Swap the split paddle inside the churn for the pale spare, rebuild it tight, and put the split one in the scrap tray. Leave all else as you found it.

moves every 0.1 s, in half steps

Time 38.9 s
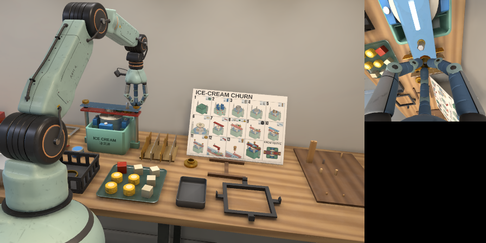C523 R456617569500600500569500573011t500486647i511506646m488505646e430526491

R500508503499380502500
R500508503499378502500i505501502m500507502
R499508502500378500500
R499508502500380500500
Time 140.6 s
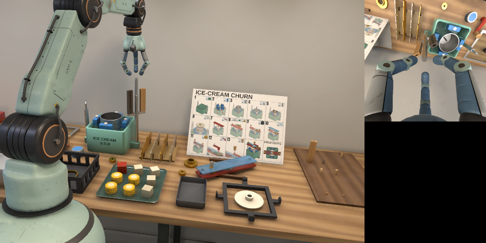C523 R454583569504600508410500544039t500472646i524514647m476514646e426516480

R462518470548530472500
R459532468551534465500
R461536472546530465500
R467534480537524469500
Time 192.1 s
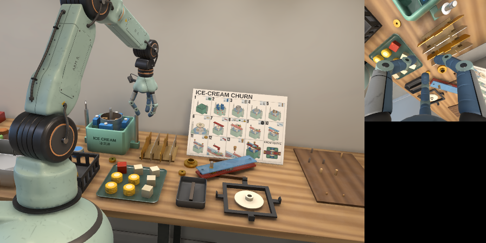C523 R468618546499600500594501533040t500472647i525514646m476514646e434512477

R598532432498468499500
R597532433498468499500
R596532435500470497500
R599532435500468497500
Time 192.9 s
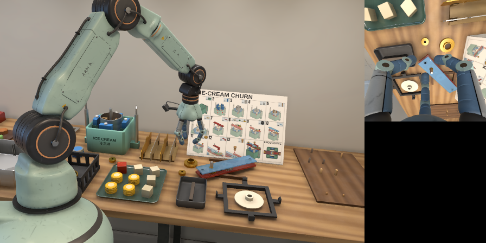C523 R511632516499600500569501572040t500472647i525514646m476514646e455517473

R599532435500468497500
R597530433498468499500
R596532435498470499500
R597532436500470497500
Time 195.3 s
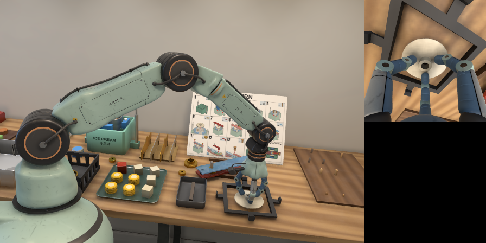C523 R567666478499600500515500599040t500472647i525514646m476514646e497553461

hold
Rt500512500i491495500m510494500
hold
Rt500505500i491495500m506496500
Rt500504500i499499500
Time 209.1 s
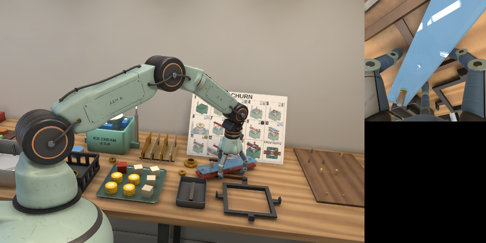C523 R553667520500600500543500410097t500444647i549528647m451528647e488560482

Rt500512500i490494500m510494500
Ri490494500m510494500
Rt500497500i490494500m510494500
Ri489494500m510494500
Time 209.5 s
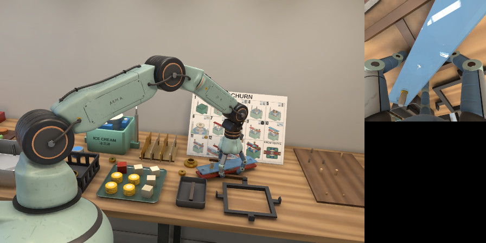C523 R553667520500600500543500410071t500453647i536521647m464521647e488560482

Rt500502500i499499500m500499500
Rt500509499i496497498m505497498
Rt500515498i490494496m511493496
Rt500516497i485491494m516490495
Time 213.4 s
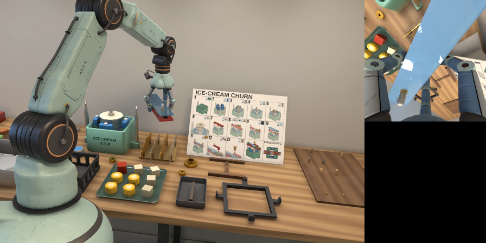C523 R482615553499600500594500534057t500453647i525517646m474517645e442518483

R438478529500464503500
R440484527502464501500
R437490527500464500500
R437492527500464500500
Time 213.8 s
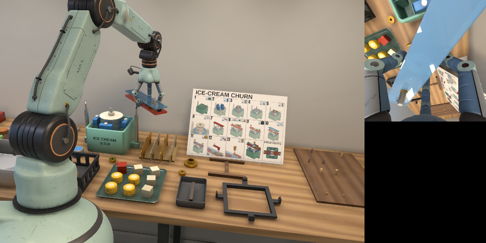C523 R469612559499600500581500559057t500453647i525517646m474517645e437518484

R437494527500464500500m501488498
R437494527499462502500
R437494527499462502500
R438494529502464501500
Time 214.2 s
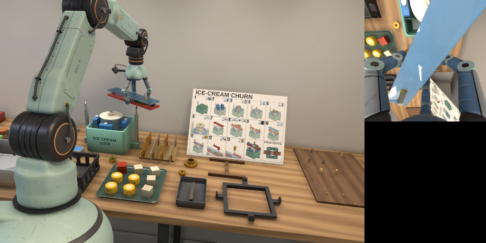C523 R456611565499600500563501577057t500453647i525517646m473517645e432518486

R438494526502464501500
R437492527500464500500
R438492529499464502500
R438494529499462502500
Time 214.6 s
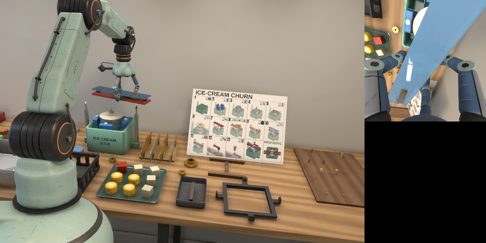C523 R441610572499600500537501593057t500453647i525517646m473517645e427520489

R442496524500466500500
R449494522502470501500
R462502517502478501500
R474516512500486500500
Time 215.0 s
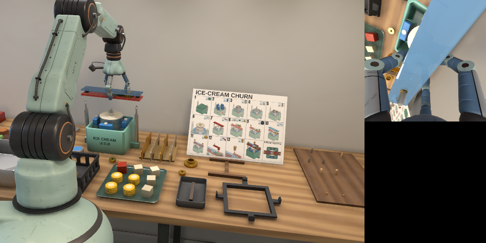C523 R431611576499600500517500599057t500453647i525517646m473517645e423523492

R486522507500492500500
R495520503500496500500
R498512499
R500504497
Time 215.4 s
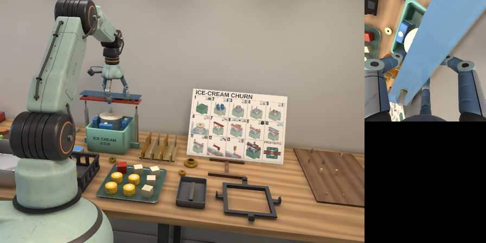C523 R430616577499600500514500599057t500453647i525517646m473517645e422524494

hold
R500498500
hold
R500500500
R500502500499500502500
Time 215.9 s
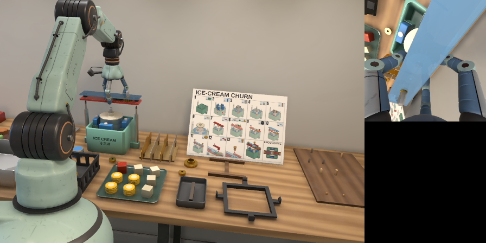C523 R429616577499600500514500599057t500453647i525517646m473517645e422525494

R498506499
R498506499499502502500
R498506499
R501506498
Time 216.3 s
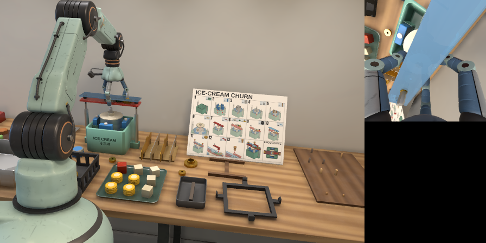C523 R429618577498600499515501599057t500453647i525517646m473517645e422525495

R501508498
R500506500
R500506500
R500506500
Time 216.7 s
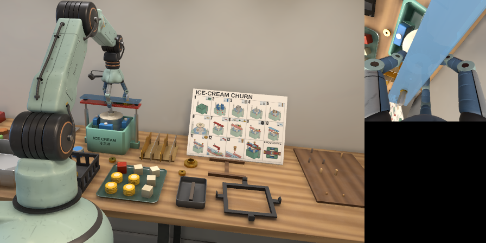C523 R429620577498600499515501599057t500453647i525517646m473517645e422526496

R501506498
R503502497
R502498494
hold
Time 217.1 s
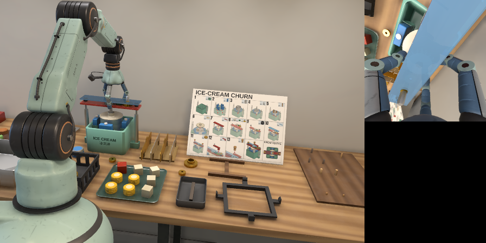C523 R430621577498600500515501599057t500453647i526517646m473518645e423526496

hold
R500498500
R499500502
R499502502
R499502502
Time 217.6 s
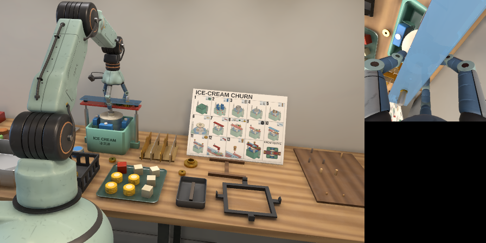C523 R430622577498600499515501599057t500453647i525517646m473517645e422526496

R499502502
R500500500
hold
R501498498
hold
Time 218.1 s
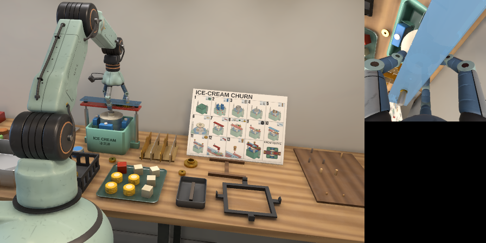C523 R429623577498600499515501599057t500453647i525517646m473517645e422527496

R500498497
hold
R500498500
hold
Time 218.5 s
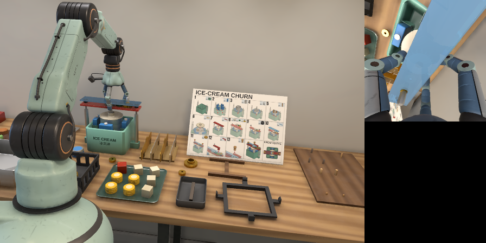C523 R429623577498600499515501599057t500453647i525517646m473517645e422527496

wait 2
R500498500
R498502499
R498506499
R500508500
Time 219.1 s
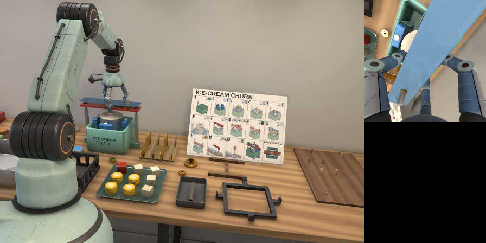C523 R429624577498600499515501599057t500453647i525517646m473517645e422527497

R500510500
R501508498
R501508498
R500508500
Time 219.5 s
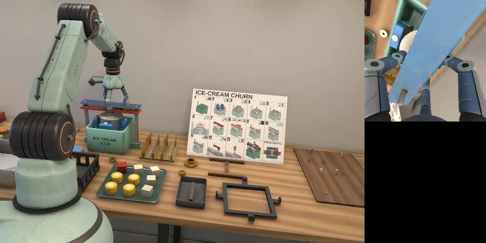C523 R430627577498600499515501599057t500453647i525517646m473517645e423528497

R500508500
R500506500
R500506500
hold
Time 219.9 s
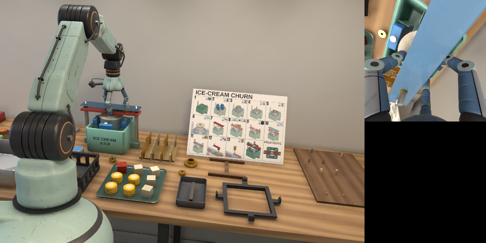C523 R429629577498600499515501599057t500453647i525517646m473517645e423529498

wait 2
R498500499t500516497i497493498m503493498
Rt500506499i500496499m501496499
Rt500499500i501500500m499500500
Rt500497500i503501500m497501500
Rt500496500i505502500m495502500
Rt500485500i524511501m478511501
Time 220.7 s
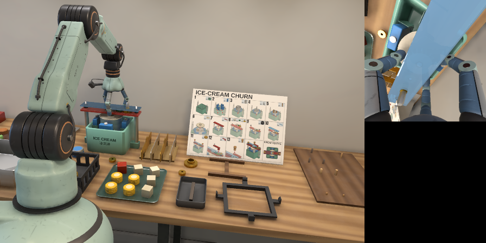C523 R429629577498600499515501599063t500449647i527519646m471519645e423529498

Rt500487500i525512500m476511500
Rt500495499i517508500m484507500
Rt500505500i505502500m495502500
Rt500506500
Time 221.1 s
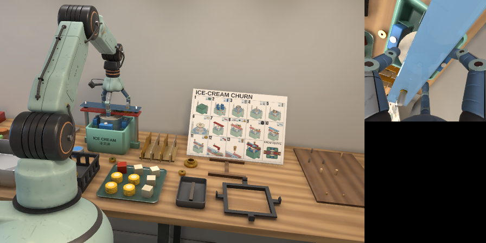C523 R429629577498600499515501599100t500439647i549529646m451529646e423529498

hold
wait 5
R500498500
R500486500
R500472500
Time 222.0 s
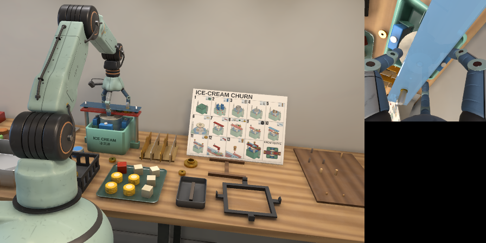C523 R429628577498600499515501599096t500444647i548528647m451528647e423528498

R501456498500496500500
R501446493500488500500t500503500i496498500m504498500
R503452479500468500500t500510500i490494500m510494500
R504468464498448499500t500510500i490494500m510494500
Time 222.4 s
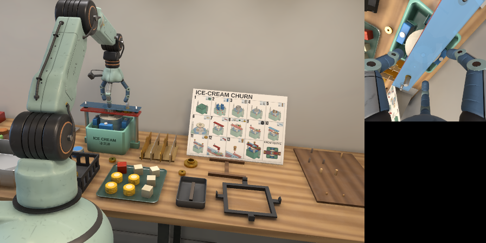C523 R430618575498600499503501600088t500447647i545526647m455526647e422524493

R506480453498428499500t500508500i490494500m510494500
R509488444500414500500t500511500i490494500m510494500
R510494440500408500500t500512500i489494500m510494500
R510498437500406500500t500512500i489494500m511494500
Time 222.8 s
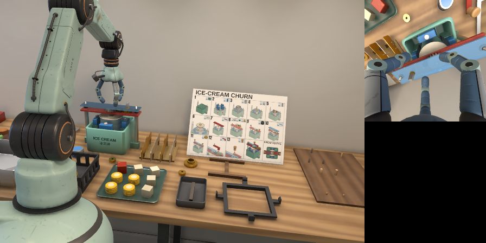C523 R431615563499600499445500583060t500461647i532519647m467519647e422515484

R508500438498408499500t500509500i497498500m507496500
R507504440498410499500t500505499i494497498m506497498
R507520443500414500500t500504500i496498500m503498500
R508538448500420500500t500503499i495497499m504497499
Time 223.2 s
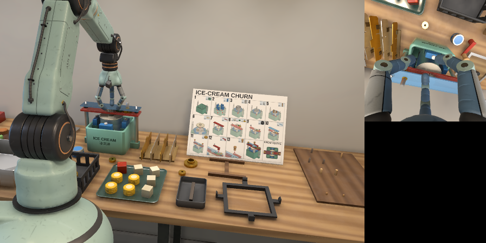C523 R433616550499600500405500530042t500470646i525515646m475515646e422509475

R508558451498424499500t500508498i491494497m509494497
R508574454498428499500t500502500i498499500m502499500
R507592461499440502500t500505499i493496498m506497498
R505604470499454502500t500498501i504502502m496502502
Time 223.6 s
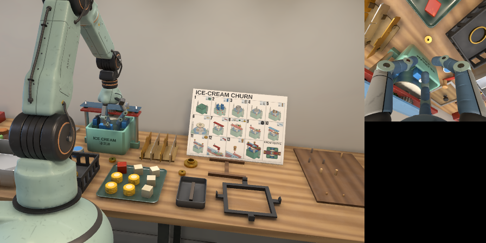C523 R435632539499600499402499478031t500475646i519511645m480511645e423510477

R504602477500464500500t500498501
R503590481501472498500
R500566487501482498500
R499540492500488500500i501501500
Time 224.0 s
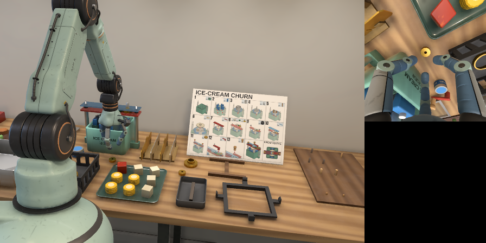C523 R435652535500600499409500457037t500473647i523513647m477513646e425517486

R501518496
hold
hold
hold
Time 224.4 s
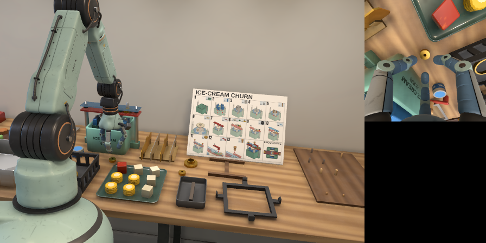C523 R435654535500600499411499455037t500473647i523513647m477513646e425518487

R499512502
R499528502
R499546502502500501500
R499558502
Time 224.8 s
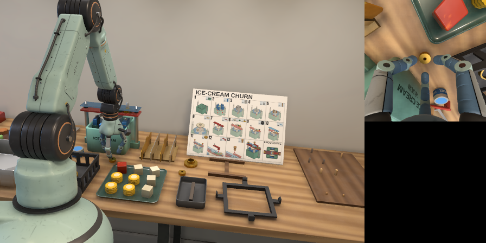C523 R435662535499600499411499455037t500473647i523513647m477513646e426522491

R502550501
R502534501
R500516500
hold
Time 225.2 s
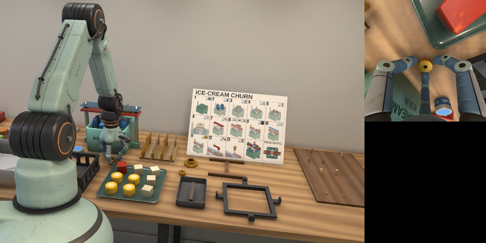C523 R435668535499600499411499455037t500473647i523513647m477513646e427527496

hold
Rt500505500i496498500m504498500
hold
Rt500505500i496498500m504498500
Rt500504500i496497500m504498500
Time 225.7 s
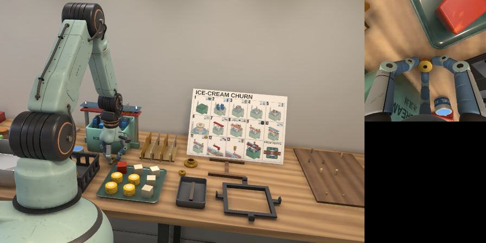C523 R435668535499600500411499455029t500478647i520512647m480511646e427527496

Rt500503499i496498499m504498499
Rt500506497i492495496m508496496
Rt500507496i491494495m509495495
Rt500508497i490494496m509495496
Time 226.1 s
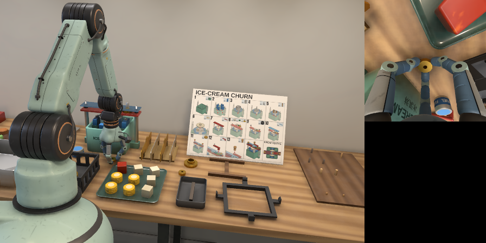C523 R435668535499600500411499455024t500480646i518510646m483510646e427527496

Ri491495496m508495497
hold
hold
R500486500
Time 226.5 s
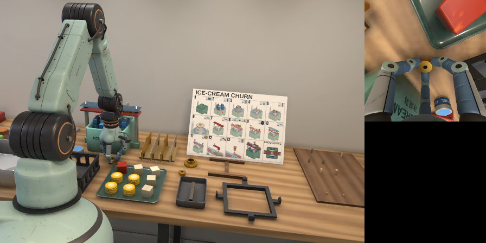C523 R435668535499600500411499455024t500480646i518511646m483510646e427527496

R499470502
R497444503500498500500
R495420506500496500500i491493496m509494496
R487402515500490500500t500509497i489493495m510493495
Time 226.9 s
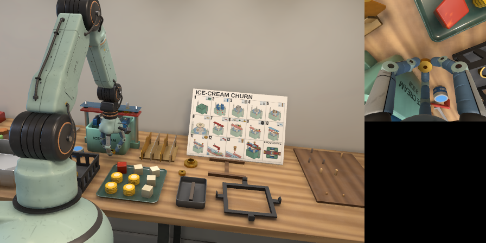C523 R435656536499600500411499454024t500480646i518511646m483510646e425520489

R478394526500482500500t500510496i488492494m512493494
R466396539500472500500m512493494
R458406548500466500500
R453412555500462500500
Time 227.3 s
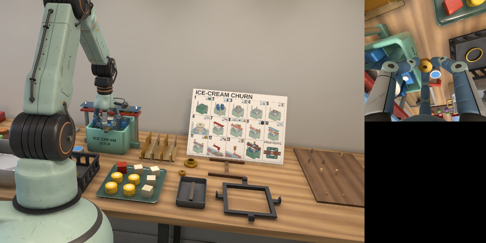C523 R428634544499600500422500438024t500480646i518510646m483510646e421512479

R452414556500462500500
R449420559500460500500
R445428564500456500500
R440446570499452502500
